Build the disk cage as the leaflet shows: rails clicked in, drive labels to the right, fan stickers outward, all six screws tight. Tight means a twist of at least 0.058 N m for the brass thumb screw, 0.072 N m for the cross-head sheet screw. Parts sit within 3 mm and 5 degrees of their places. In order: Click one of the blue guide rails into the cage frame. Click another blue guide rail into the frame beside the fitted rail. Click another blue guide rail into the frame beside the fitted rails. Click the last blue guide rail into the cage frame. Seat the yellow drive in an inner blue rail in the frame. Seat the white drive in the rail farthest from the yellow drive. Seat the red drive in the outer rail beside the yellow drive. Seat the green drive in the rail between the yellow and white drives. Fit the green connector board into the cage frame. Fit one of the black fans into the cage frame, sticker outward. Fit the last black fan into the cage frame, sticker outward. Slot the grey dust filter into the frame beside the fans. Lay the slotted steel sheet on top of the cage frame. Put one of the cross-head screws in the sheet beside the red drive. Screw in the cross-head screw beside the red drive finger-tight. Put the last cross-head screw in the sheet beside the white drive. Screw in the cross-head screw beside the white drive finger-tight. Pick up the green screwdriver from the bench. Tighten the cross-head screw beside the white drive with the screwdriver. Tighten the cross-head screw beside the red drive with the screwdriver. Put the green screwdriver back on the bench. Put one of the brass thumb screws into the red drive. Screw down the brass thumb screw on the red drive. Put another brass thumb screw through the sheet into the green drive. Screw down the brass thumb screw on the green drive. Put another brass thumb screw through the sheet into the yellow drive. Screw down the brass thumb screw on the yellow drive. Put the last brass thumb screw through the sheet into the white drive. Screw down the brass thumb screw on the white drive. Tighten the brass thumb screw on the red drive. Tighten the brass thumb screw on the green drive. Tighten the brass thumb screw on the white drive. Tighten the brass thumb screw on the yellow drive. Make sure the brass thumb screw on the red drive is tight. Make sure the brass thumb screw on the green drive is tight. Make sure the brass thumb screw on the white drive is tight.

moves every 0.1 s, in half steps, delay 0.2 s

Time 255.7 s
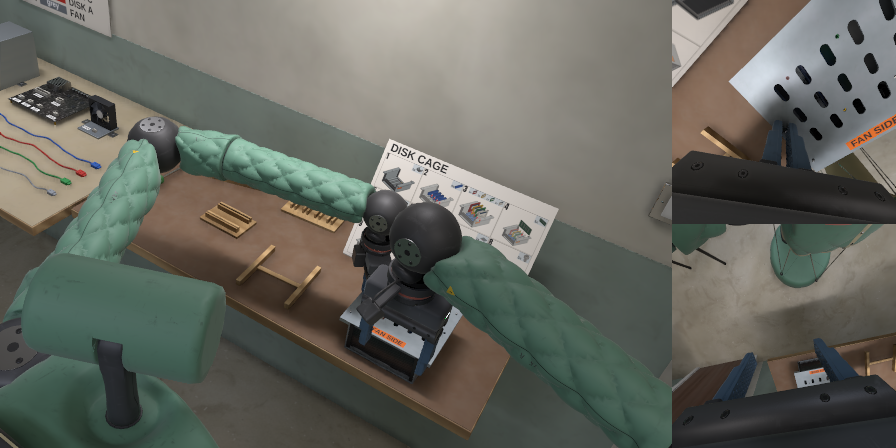C537 R547674404500600500414500552080e636652323 L552737500499600500511500401008e432683539

L498500498500500500510
L498500498500500500507
hold
hold
L496498499500488500500
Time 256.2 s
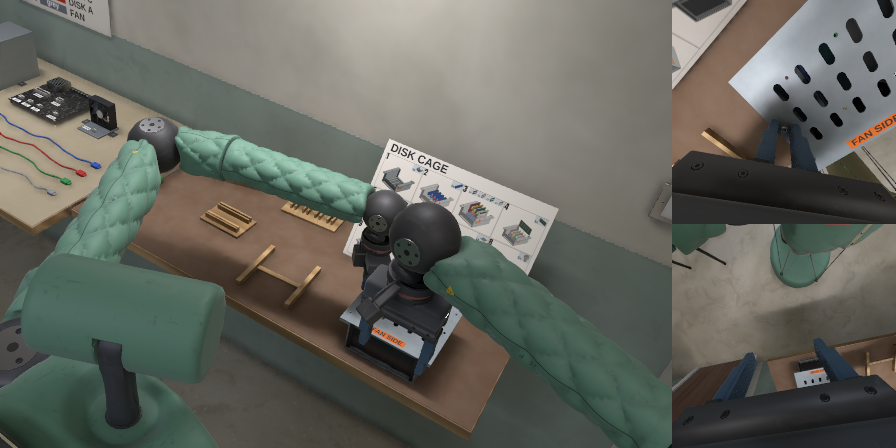C537 R547674404500600500414500552080e636652323 L552737500500600500510500401015e432683539

L496498499500448500500e504496499
L498498500500408500500
L498498500500394500500e504488497
L498500498500390500500e505482495
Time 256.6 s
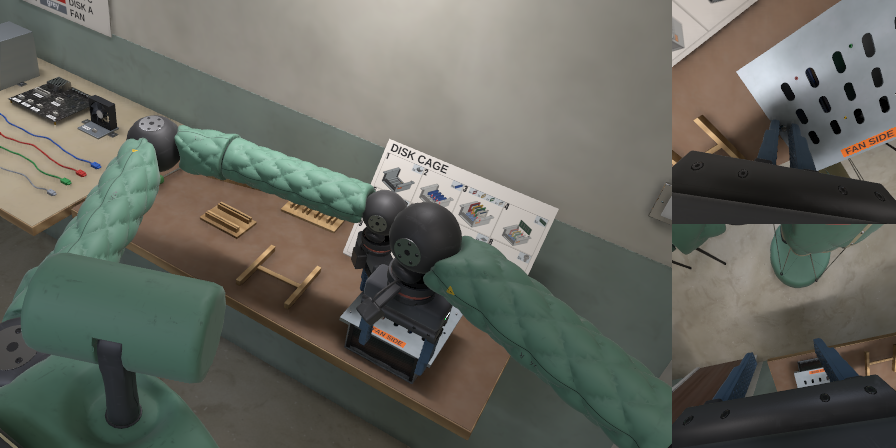C537 R547674404500600500414500552080e636652323 L552737500500600500545500411015e432681539

L498498498500392500500
L498498498500392500500e504488497
L496498501500392500500e505482495
L496498501500392500500
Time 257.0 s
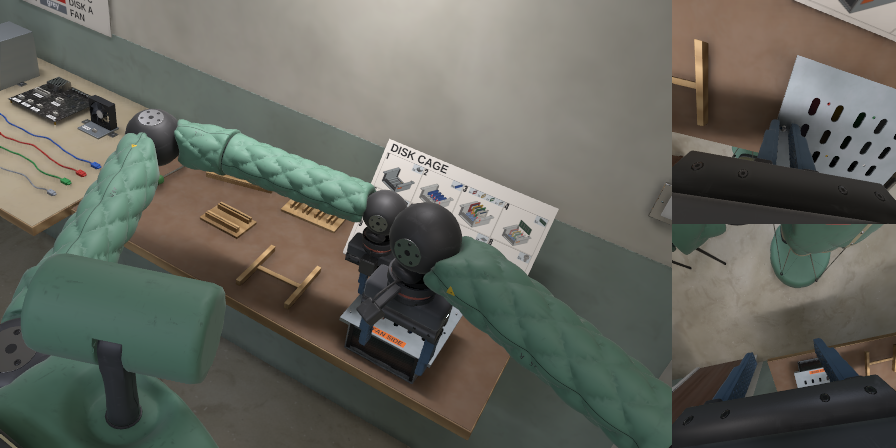C537 R547674404500600500414500552080e636652323 L552737500500600500597500475015e431677538

L498498498500390500500e507484495
L498498498500390500500
L498498500500390500500e505482495
L498500500500390500500
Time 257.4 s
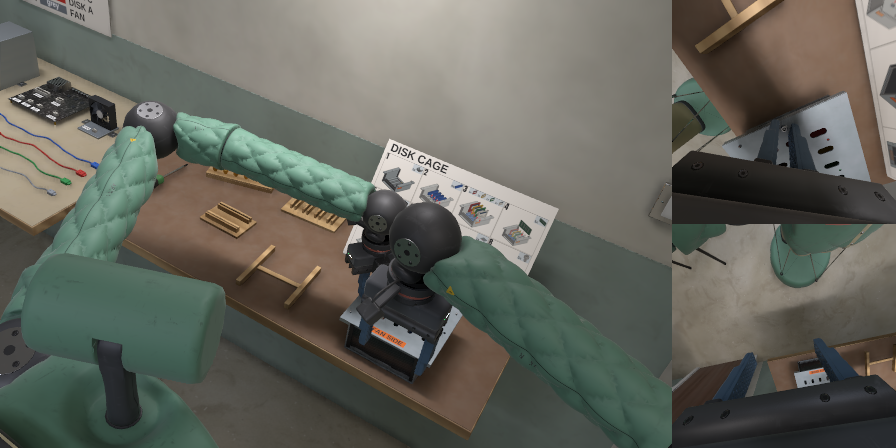C537 R547674404500600500414500552080e636652323 L552737500500600500584500554015e431672537

L498500500500392500500e507478493
L498498498500394500500
L498498498500390500500e507478493
L498498500500390498500
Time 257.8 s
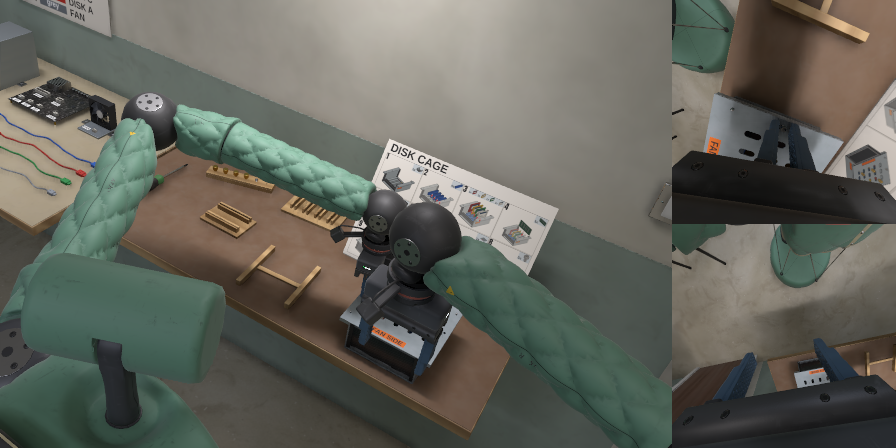C537 R547674404500600500414500552080e636652323 L552737500500600500517500599015e431666535

L498498500500390498500e507476491
L498498498500390500500
L498498498500392500500e512474488
L498498500500390500500
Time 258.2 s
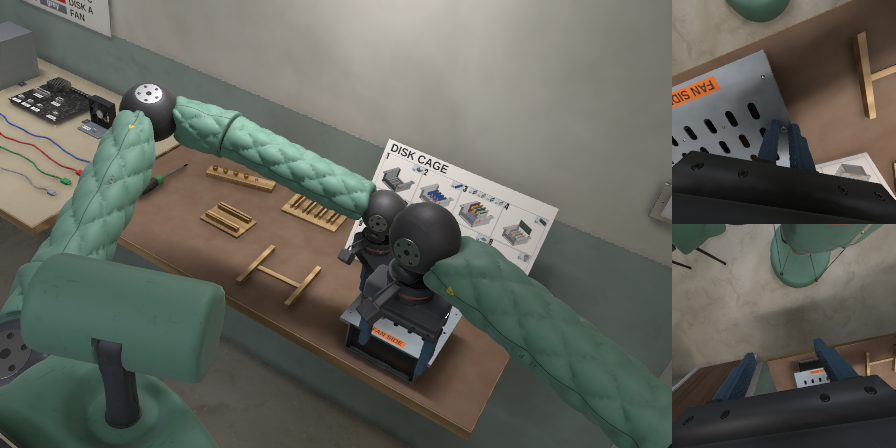C537 R547674404500600500414500552080e636652323 L552737500500600500438500578015e432659533

L498498500500392500500e510474488
L496496501500390498500
L496498501500392498500e512468484
L496496501500392500500
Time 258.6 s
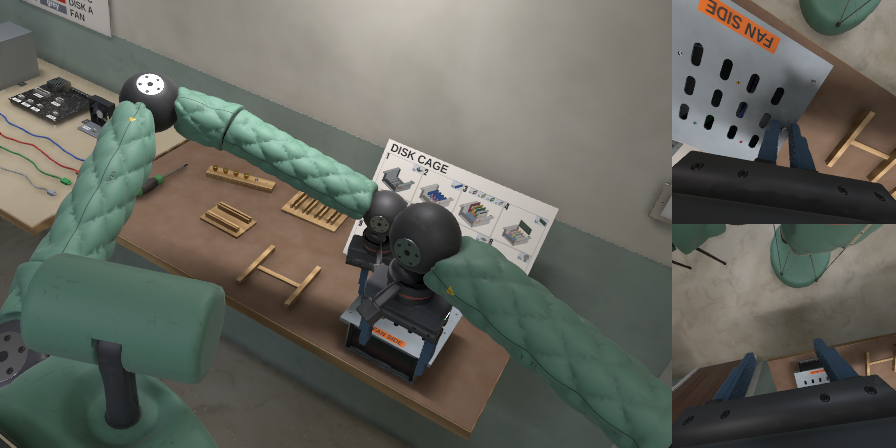C537 R547674404500600500414500552080e636652323 L552737500500600500400500507015e432652530

L498496498500394500500e517468481
L498498498500432500500
hold
L496498501500496500500
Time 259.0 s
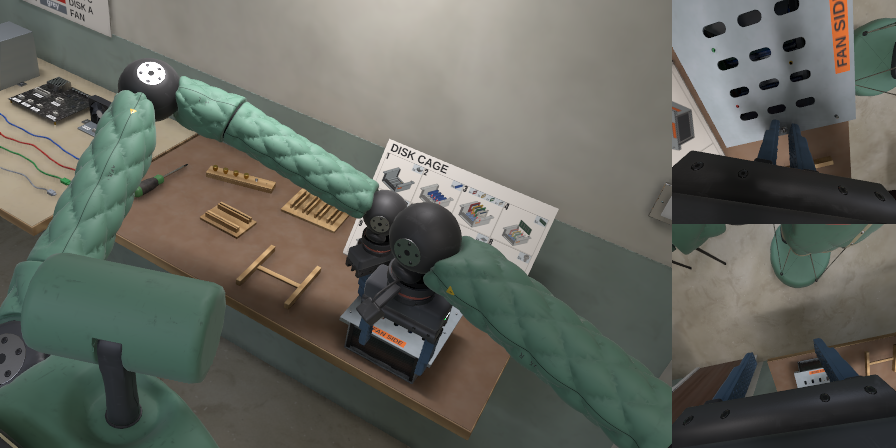C537 R547674404500600500414500552080e636652323 L552737500500600500419500441015e434644526

hold
hold
L498496498500500500485
hold
hold
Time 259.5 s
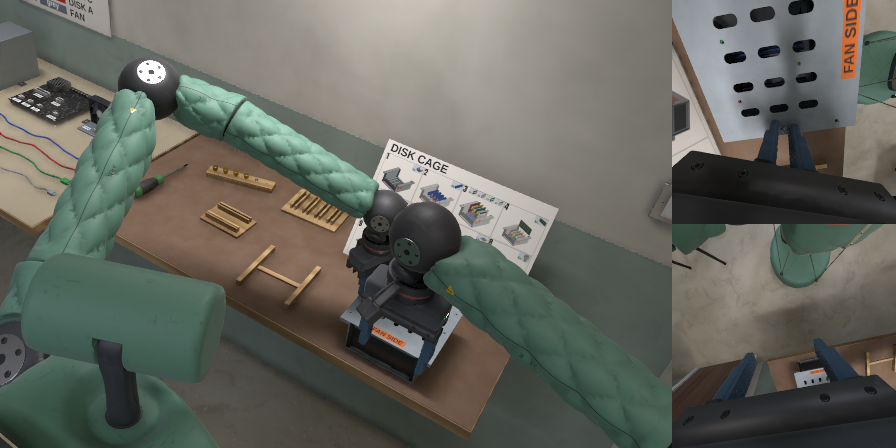C537 R547674404500600500414500552080e636652323 L552737500499600500421500439015e434644526

hold
L498498500500506498500
L498498500500542498500
L498498500502584500500e505538518
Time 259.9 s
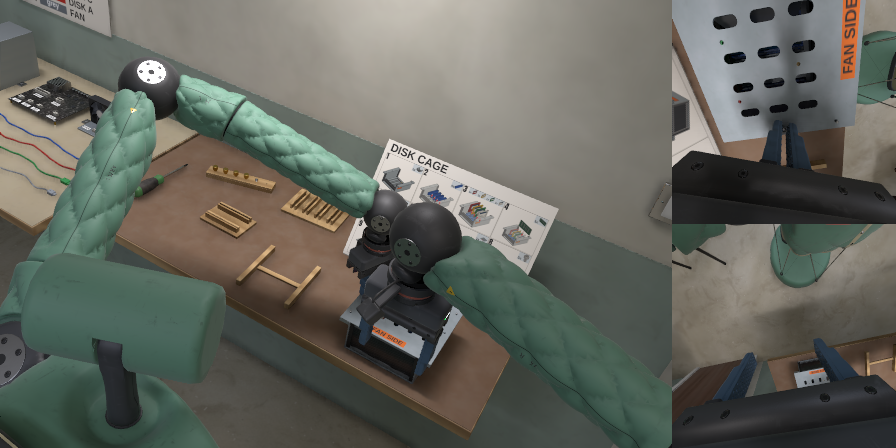C537 R547674404500600500414500552080e636652323 L552737500499600500420500440008e434644526

L498498500500604500500
L498498498500608500500e503544520
L498498498500608498500
L498498498500608498500e506542515
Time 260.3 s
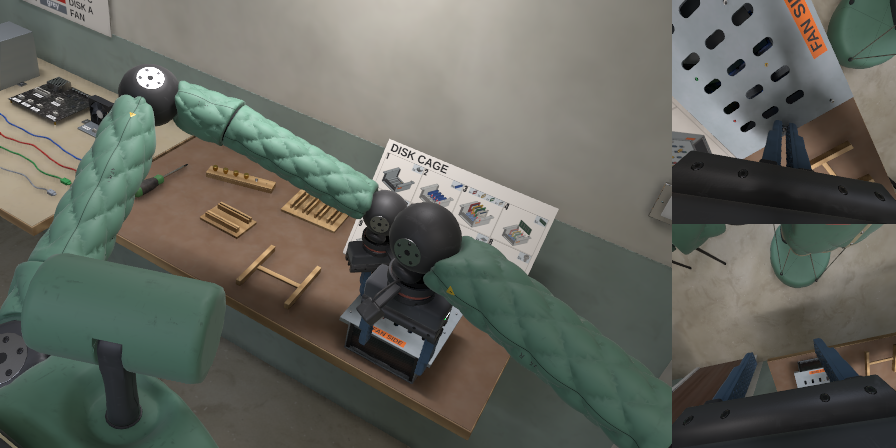C537 R547674404500600500414500552080e636652323 L552737500500600500400500499008e432652530

L498498498500610500500
L498498498500608500500e506542515
L500498498500608500500
L500498498500610500500e508536511
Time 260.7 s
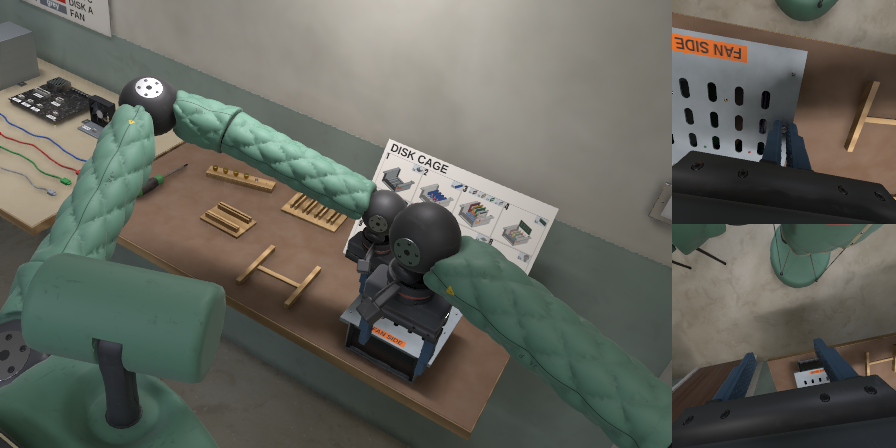C537 R547674404500600500414500552080e636652323 L552737500500600500431500573008e431659533

L500498498500610500500
L498498498500610498500e506540511
L498498498498608498500
L498498498498606500500e507534509
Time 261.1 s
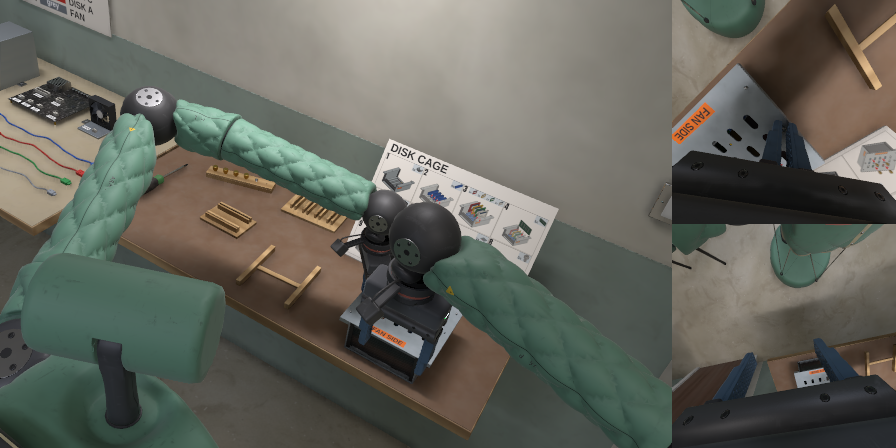C537 R547674404500600500414500552080e636652323 L552737500500600500510500600008e431666535

L497498496500606500500
L497498496500608498500e507532507
L497498496500608498500
L497498496500610500500e511528504
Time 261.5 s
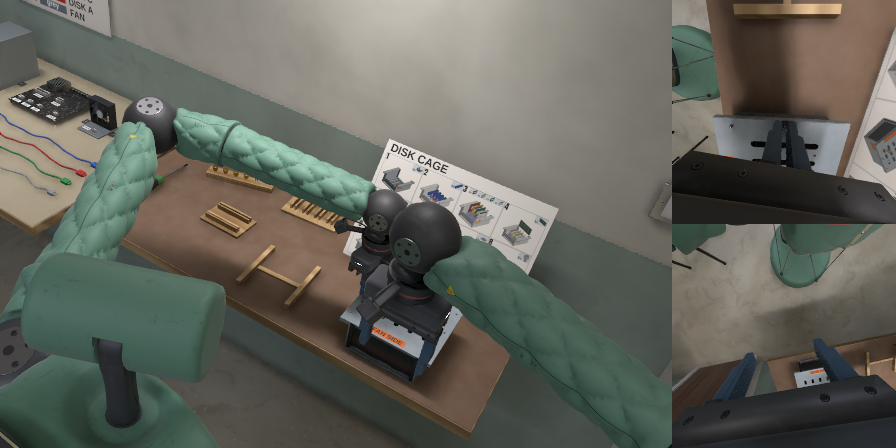C537 R547674404500600500414500552080e636652323 L552737500500600500579500561008e431672537

L497498496500610500500
L497498496498608500500e511528504
L497498496498608500500
L498498498500610500500e509528505
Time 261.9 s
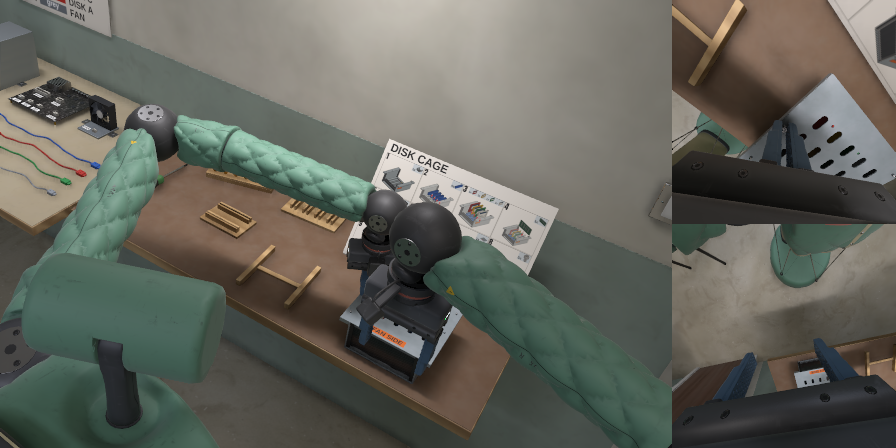C537 R547674404500600500414500552080e636652323 L552737500500600500598500482008e432677538

L498498498500610500500
L498498498498610500500e509524503
L498500498498608500500
L498500498500574500500
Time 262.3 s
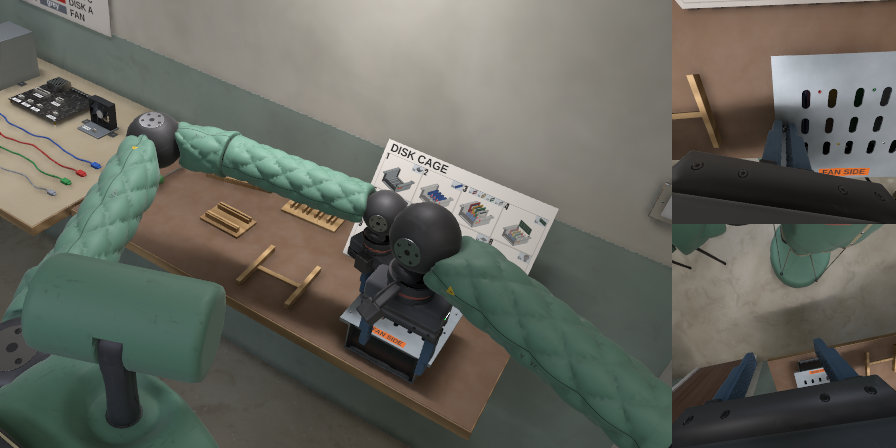C537 R547674404500600500414500552080e636652323 L552737500499600500552501415008e432681539

L496500499500532500500
hold
hold
L496500499500500500510
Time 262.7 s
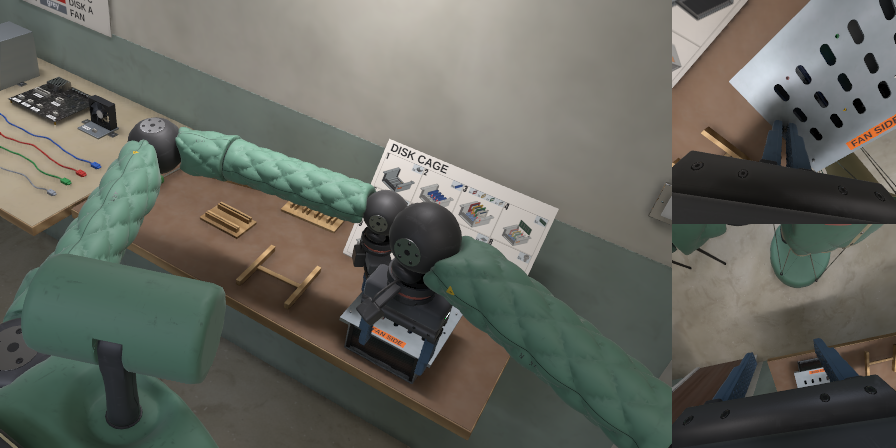C537 R547674404500600500414500552080e636652323 L552737500499600500511500401008e432683539

L496500499500500500507
hold
hold
L498500498500484500500
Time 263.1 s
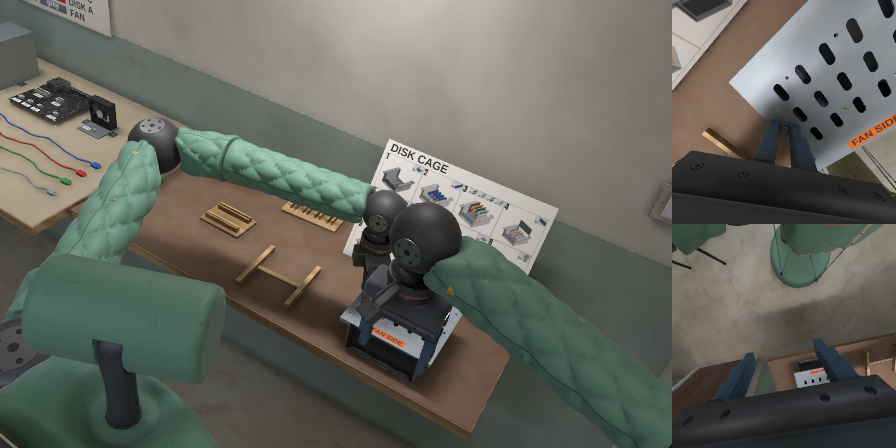C537 R547674404500600500414500552080e636652323 L552737500500600500510500401017e432683539

L498498498500442500500e504494499
L498498500500406500500e506486497
L498498500500392500500e504486497
L498498498500390500500e504488497
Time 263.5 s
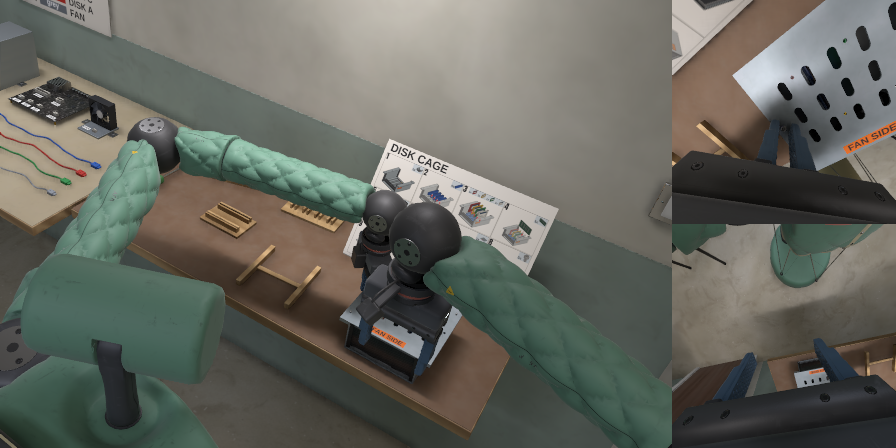C537 R547674404500600500414500552080e636652323 L552737500499600500539500408015e432681539

L498498498500392500500e507482495
L498500498500392500500
L498498500500390500500e504488497
L496498501500392500500
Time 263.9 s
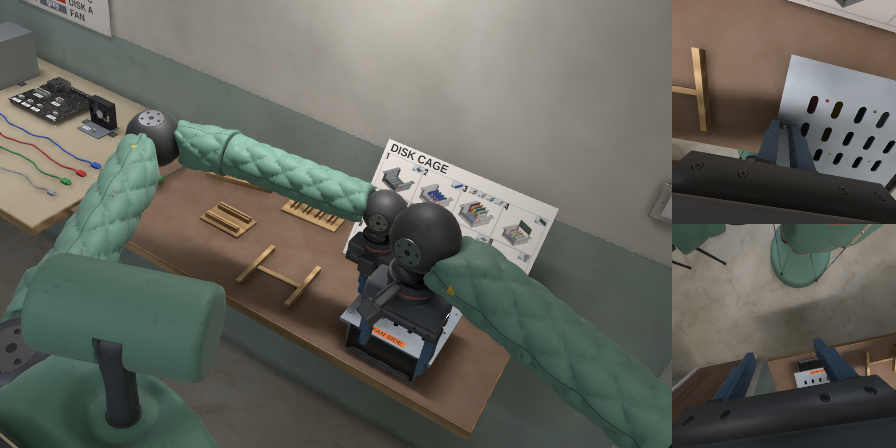C537 R547674404500600500414500552080e636652323 L552737499500600499594500467015e432677538

L498498500500388500500e505482495
L498498498500390500500
L498498498500392500500e507480493
L498498500500392500500
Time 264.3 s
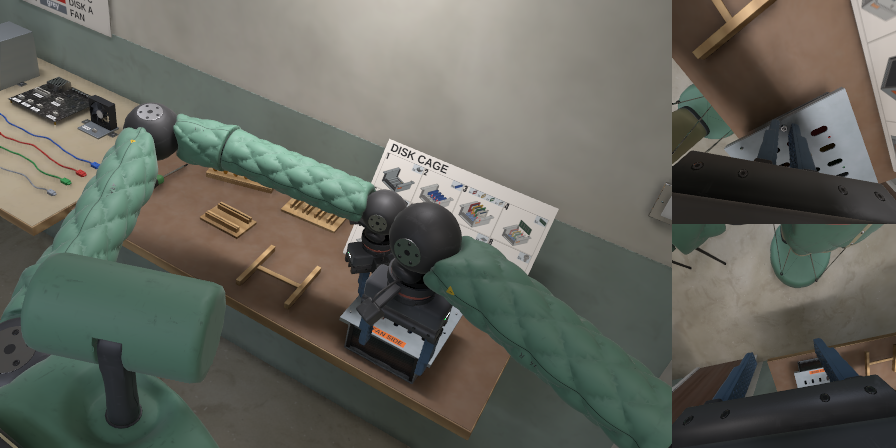C537 R547674404500600500414500552080e636652323 L552737500500600500587500549015e431672537

L496498501500392500500e507480493
L498498498500392500500
L498498498500390500500e509478493
L498498498500392500500
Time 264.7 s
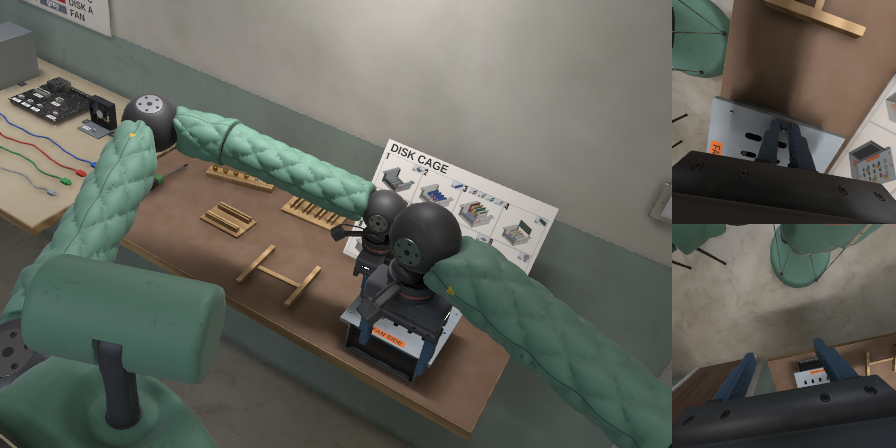C537 R547674404500600500414500552080e636652323 L552737500500600500522500598014e431666535

L498498500500390498500e509476491
L498498500500390498500
L498498498500392500500e510474488
L498498498500390500500
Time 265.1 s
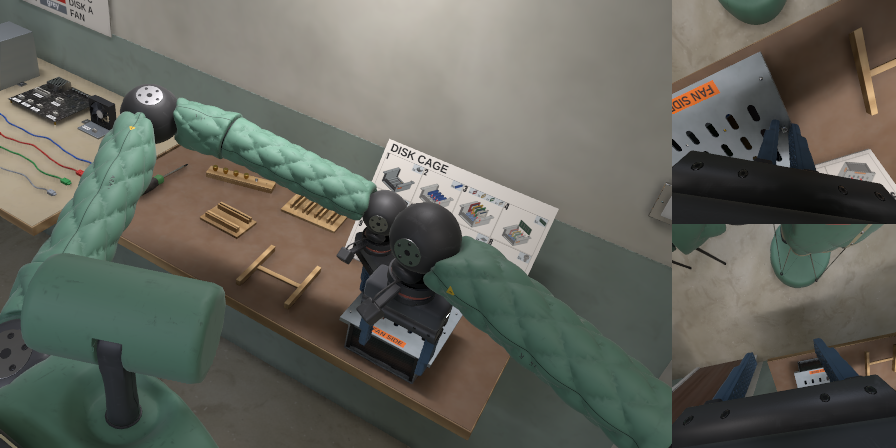C537 R547674404499600500414500552080e636652323 L552737500500600500442500582015e432659533

L498496498500390500500e512474488
L496496501500392500500e512470486
L496498501500390500500
L498496500502406498500e512474486
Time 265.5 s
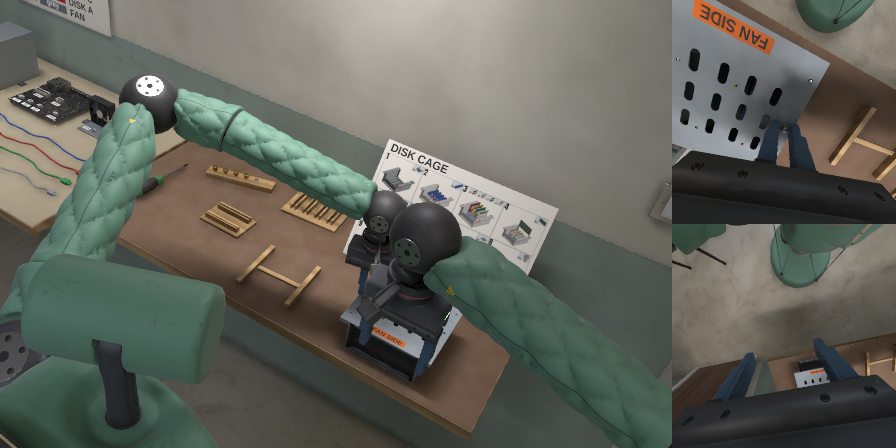C537 R547674404500600500414500552080e636652323 L552737500500600500401500511015e433651529

L498496500502446498500
L498498500500482500500
L496500501
hold
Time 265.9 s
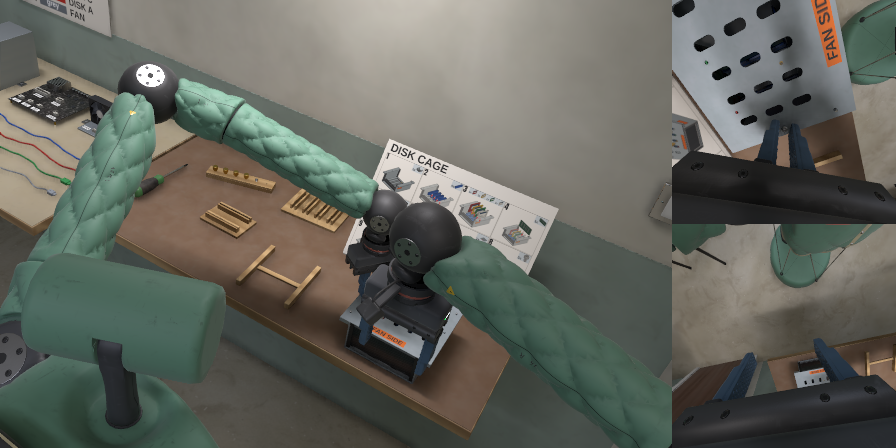C537 R547674404500600500414500552080e636652323 L552737500500600501409500457015e433647527

L496496499500502500497
hold
L498498498500500500497
hold
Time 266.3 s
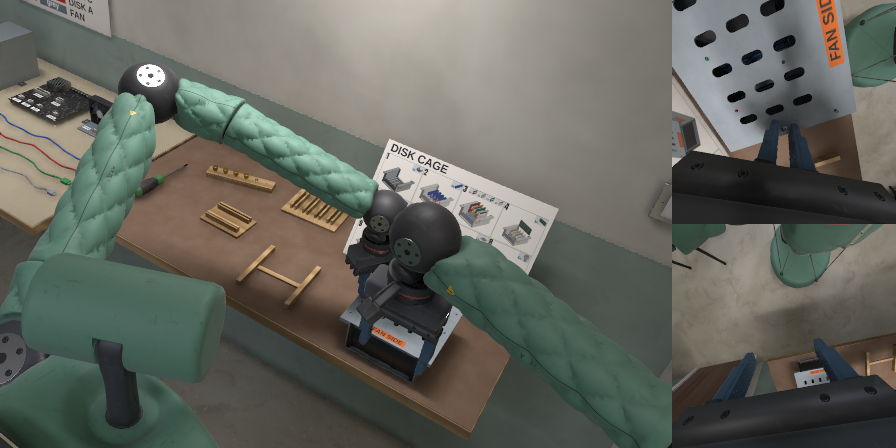C537 R547674404500600500414500552080e636652323 L552737500499600500409500457012e433647527

L498498498500500500497
hold
L498498498500514498500
L498498498500556498500e504528512
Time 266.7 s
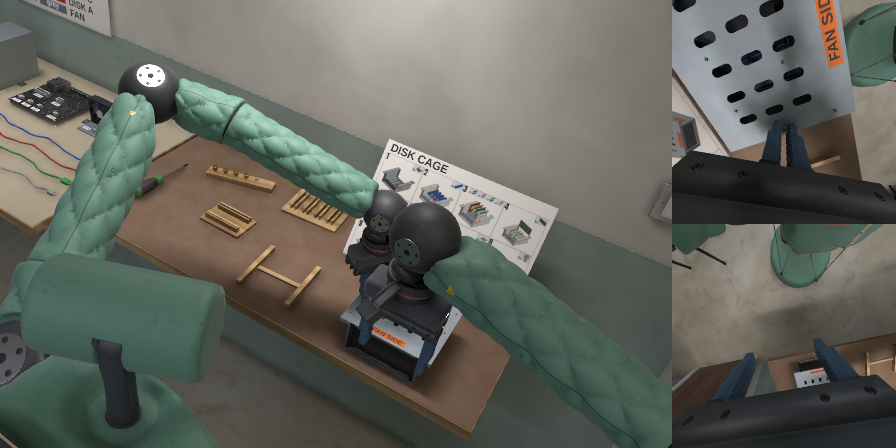C537 R547674404500600500414500552080e636652323 L552737500499600500410500457008e433647527

L498498498500592500500
L498498498500606500500e505546519
L498498498500608500500e505542518
L500498498500610498500
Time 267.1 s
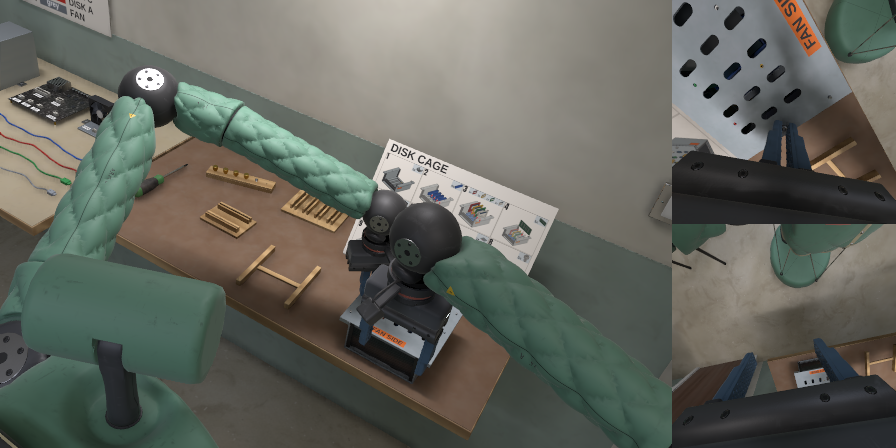C537 R547674404500600500414500552080e636652323 L552737500500600501400500505008e432653530

L500498498498608498500e504544516
L500498498498608500500
L498498498500608500500e506540513
L498498498500612498500e506536511
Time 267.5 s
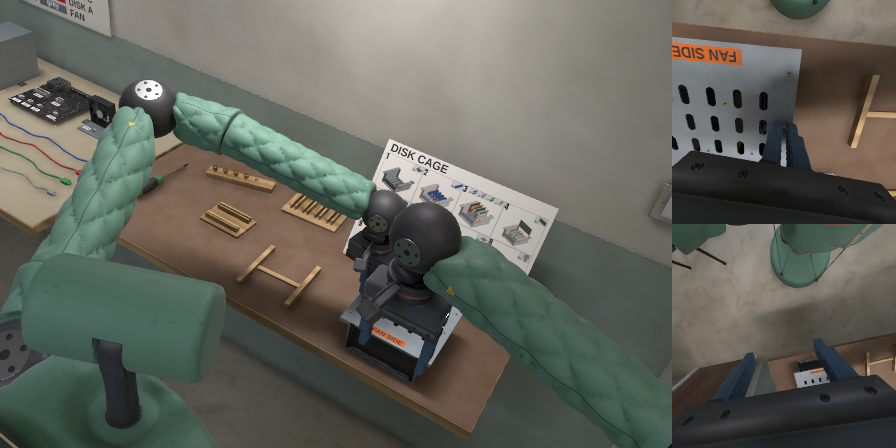C537 R547674404500600500414500552080e636652323 L552737500500600500436500577008e432660533

L498498498500610498500
L498498498500608500500e508540511
L498498498500610500500e509534509
L498498498500610500500
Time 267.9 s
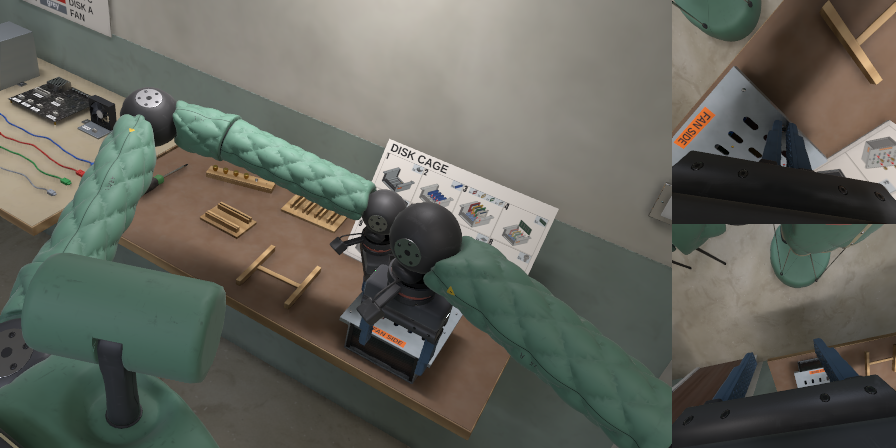C537 R547674404500600500414500552080e636652323 L552737500500600500514500599008e431667535

L498498498500608498500e507534507
L498498498498608498500
L498500498498610500500e509532507
L498500498500610500500
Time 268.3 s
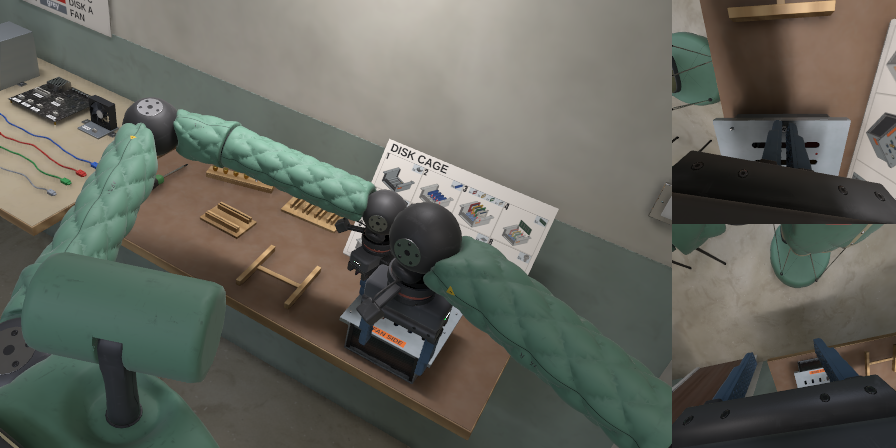C537 R547674404500600500414500552080e636652323 L552737500500600500583500556008e431673537

L498500498500608500500e509528505
L498500498500610500500
L498500498500608500500e507528505
L498500498498608498500
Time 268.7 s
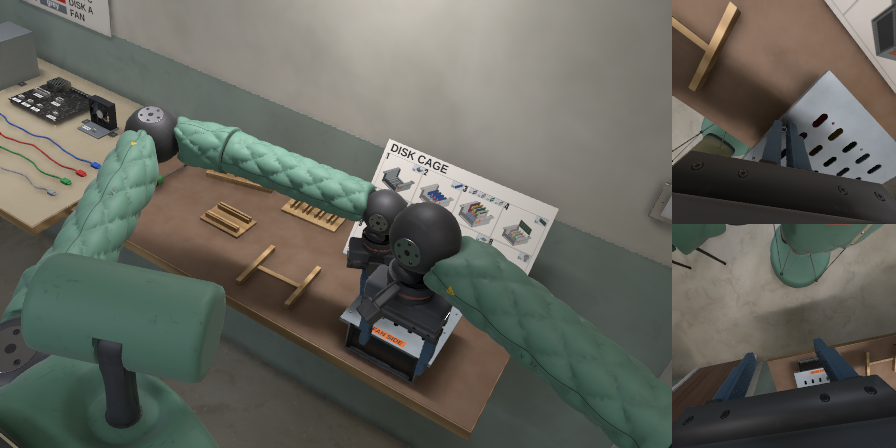C537 R547674404500600500414500552080e636652323 L552737500499600500597501475008e432678538

L498500498498608498500e505528505
L498500498500610500500
L498500498500610500500e509524503
L498500498500602500500
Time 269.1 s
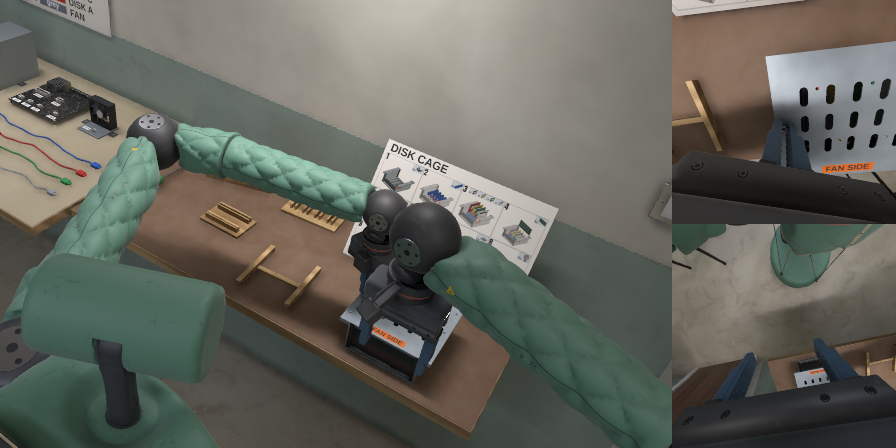C537 R547674404500600500414500552080e636652323 L552737500499600500547500412008e432682539

L498500498500564500500
hold
hold
hold
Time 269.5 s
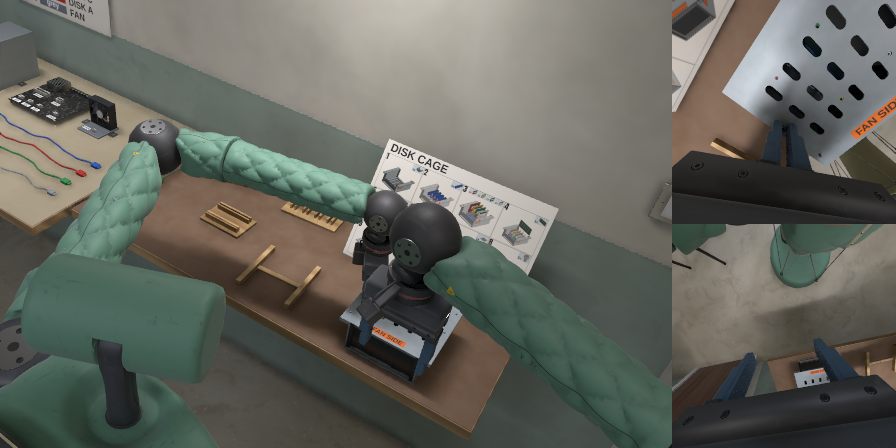C537 R547674404500600500414500552080e636652323 L552737500499600501490501401008e432684539

L496500499498500498511
hold
hold
hold
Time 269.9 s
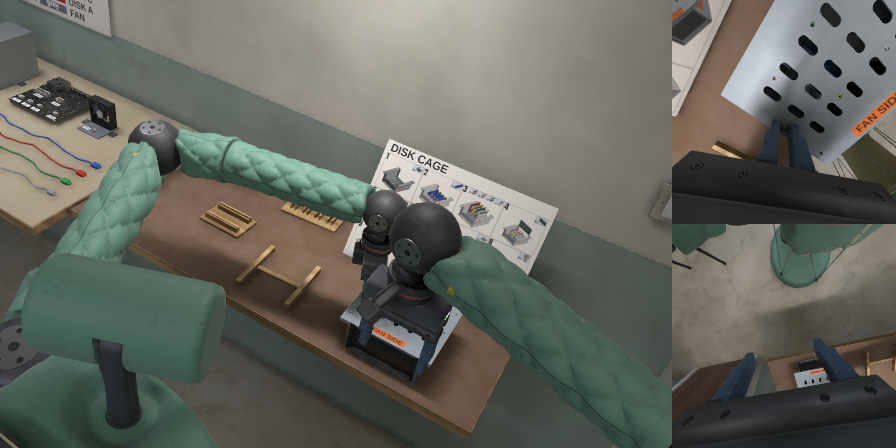C537 R547674404500600500414500552080e636652323 L552737500500600500489500401019e432685539

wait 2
L488484514500488502500
L477474534500472502500e478486501
L458482567500448500500e446492506
L440496598500428498500e426504507
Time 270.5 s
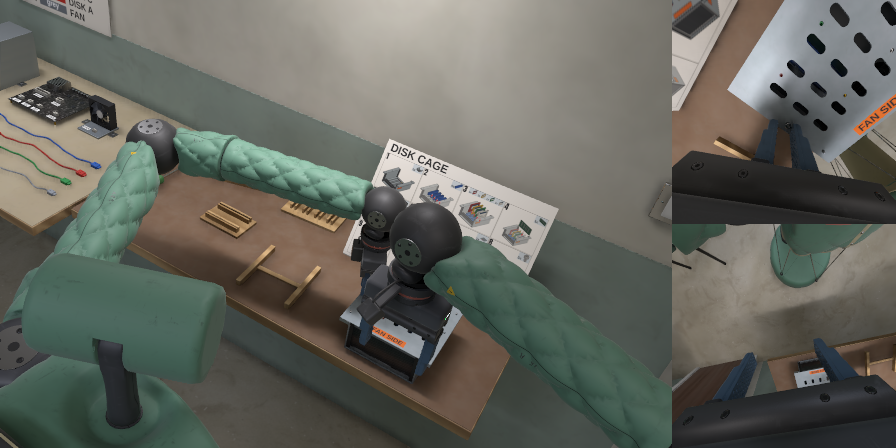C537 R547674404499600500414500552080e636652323 L549734503499600500499500400019e429683539

L432504611500418500500e422508506
L432506611500416500500e428508503
L434506609502416500500e431506500
L434506611502416500500e437510499
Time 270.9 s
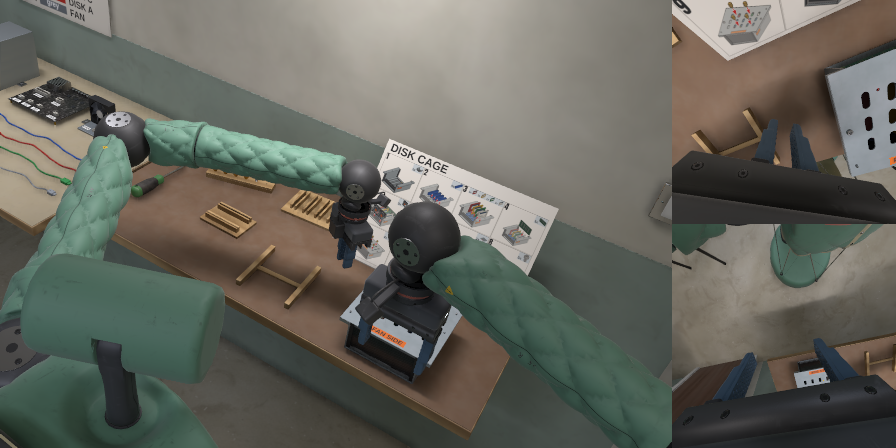C537 R547674404500600500414500552080e636652323 L536735527500600499555499417019e411683541

L434504609500418502500e443512498
L430504614500416502500e451510497
L430506614502416500500e457510496
L432506613502416500500e461508496
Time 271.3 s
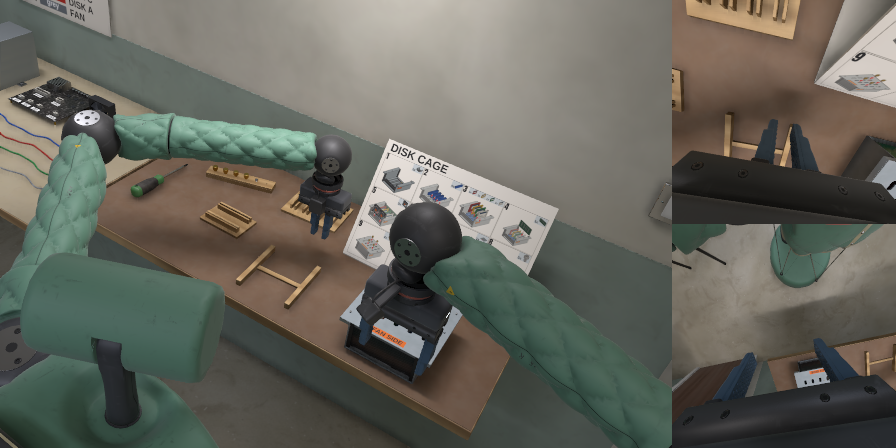C537 R547674404500600500414500552080e636652322 L522737551499600499594500467019e396684540

L432506611500416500500e469508497
L434504609500416500500e475512498
L434506609502416500500e482514499
L434506611502416502500e492508499
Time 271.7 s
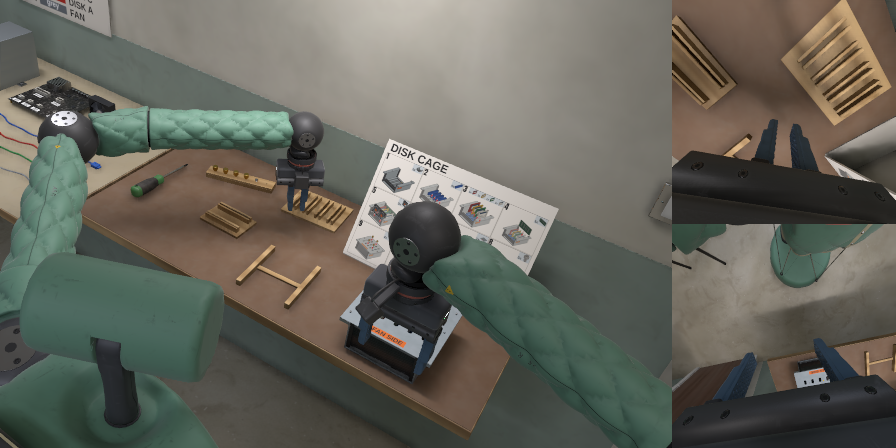C537 R547674404500600500414500552080e636652322 L507739576500600499595500530019e386686538

L434504611502418502500e498508500
L435504607502420500500e502508502
L440506600500422500500e510508502
L448504587500430500500e519510505
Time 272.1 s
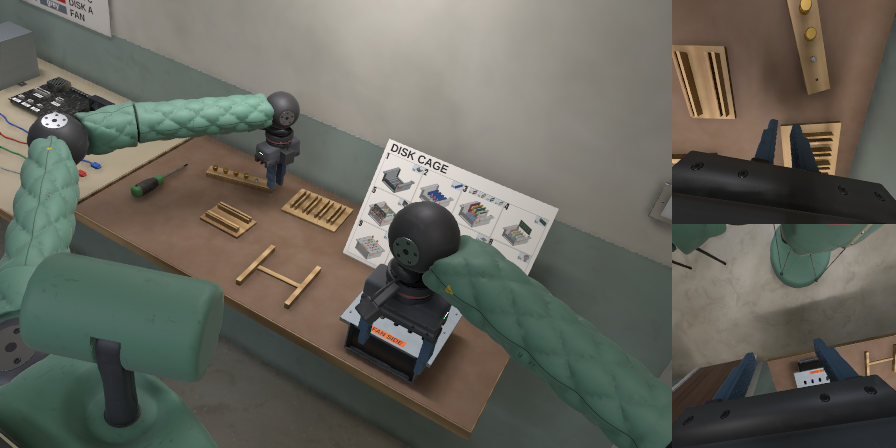C537 R547674404500600500414500552080e636652323 L492741602500600499557501582019e382687538

L466512558502454502500e519514505
L484518527502480502500e519512505
L495512507
hold
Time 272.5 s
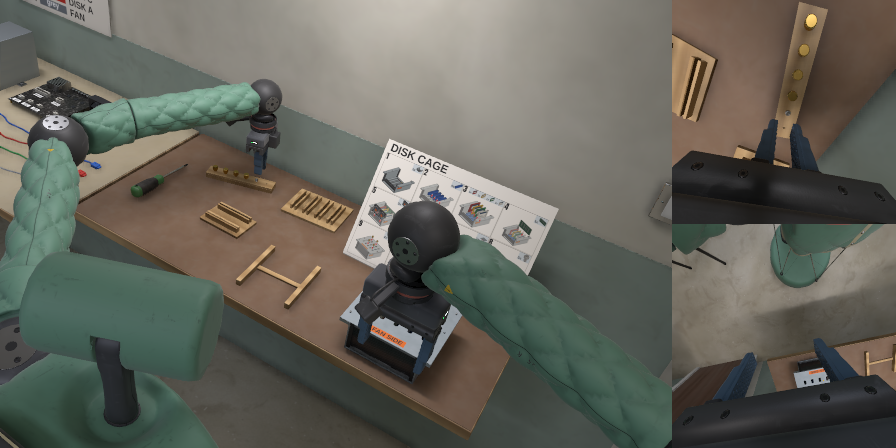C537 R547674404500600500414500552080e636652322 L484744615500600499525501597019e383688538

hold
hold
hold
hold
hold
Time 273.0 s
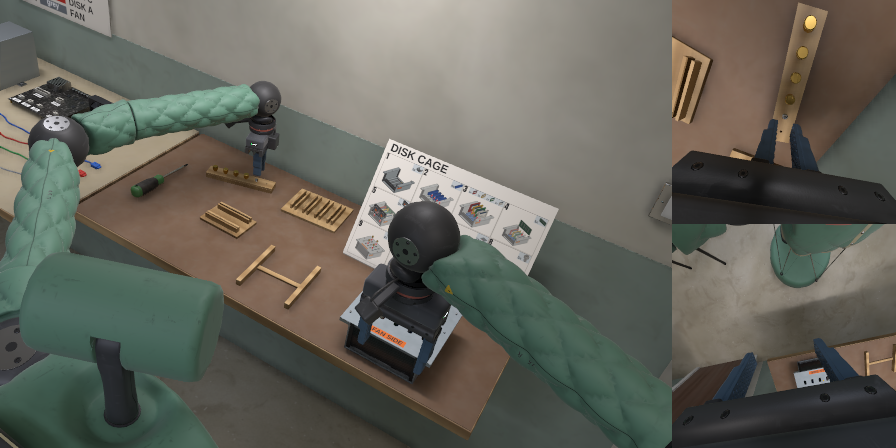C537 R547674404500600500414500552080e636652323 L484745615500600499525501597019e383688538

L501496496
L503496495
hold
hold
hold
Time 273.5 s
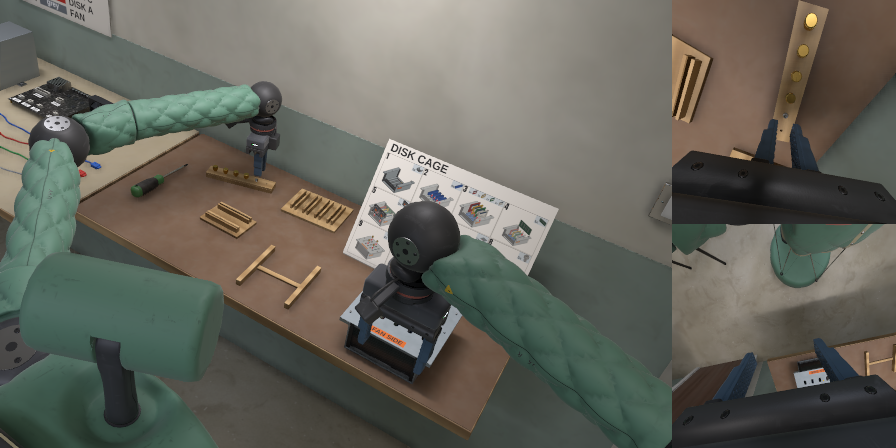C537 R547674404500600500414500552080e636652322 L484745615500600499525501597019e383688538

L496514499502500500500
L492532501
L492532501
L496522499
hold
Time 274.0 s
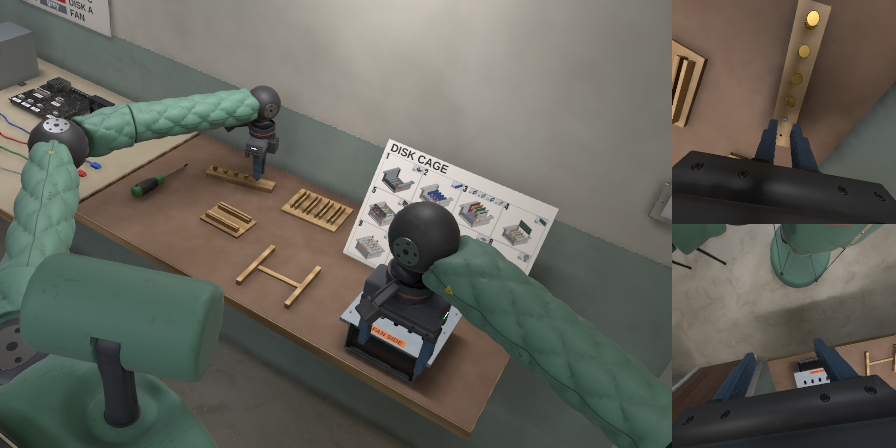C537 R547674404500600500414500552080e636652322 L483750616500600500525500597019e382691538

L499500496
hold
hold
L500496498500500500481
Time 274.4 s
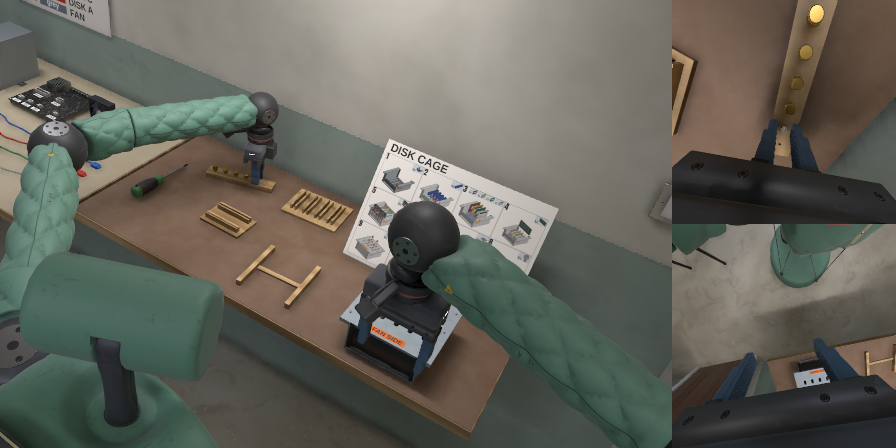C537 R547674404500600500414500552080e636652322 L483752616500600500525500597019e382692538

hold
hold
hold
hold
hold
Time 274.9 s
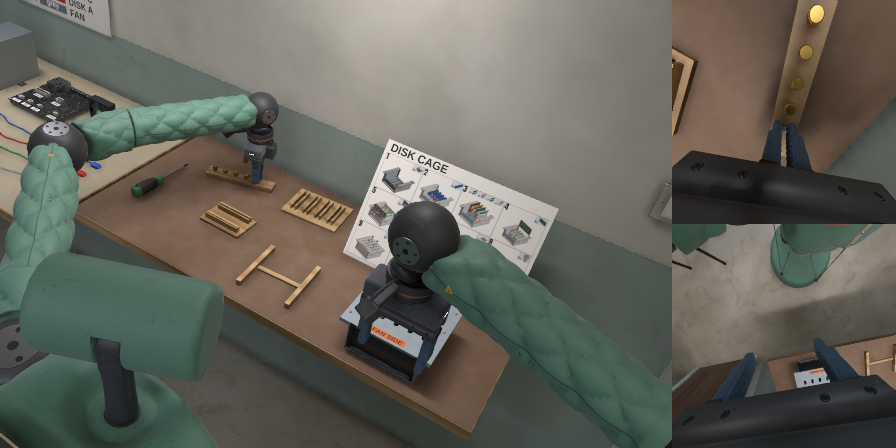C537 R547674404500600500414500552080e636652322 L483752616500600500525500597008e382692538

L502478498
L507464491500498500500
L529464461500486500500e521484503
L552472429500474500500e523480503
L567476411500466500500
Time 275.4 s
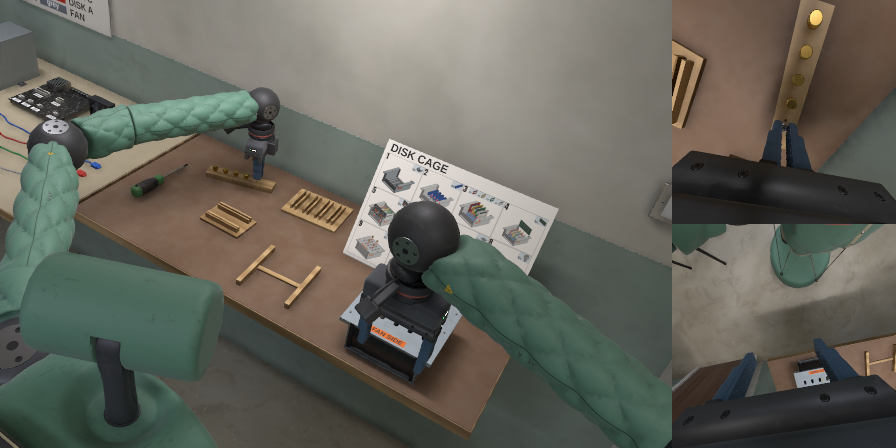C537 R547674404500600500414500552080e636652322 L486747612500600500520500598008e382689538

L576480400500462500500
L578480397500462500500e539488506
L579480395498460500500e550482507
L579480395498460500500e552486506
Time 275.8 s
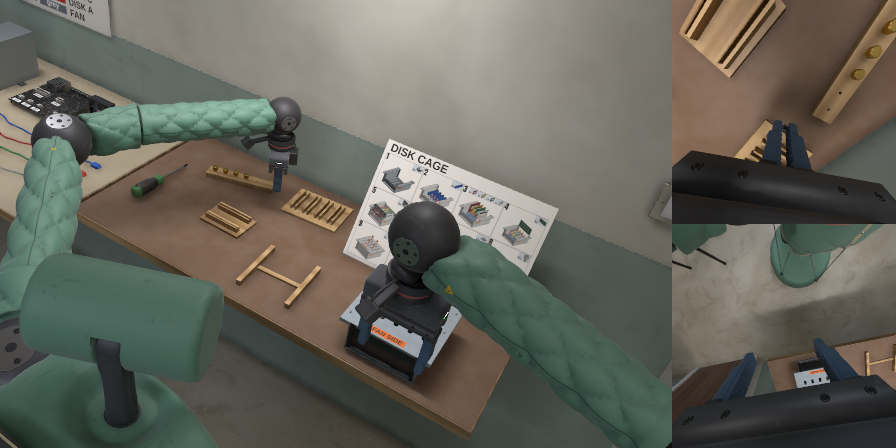C537 R547674404500600500414500552080e636652322 L501743592500600501493499600008e386686538

L578482397500462500500e555486506
L578480397500460498500e559486505
L576480400498460498500e565484504
L578480397498460500500
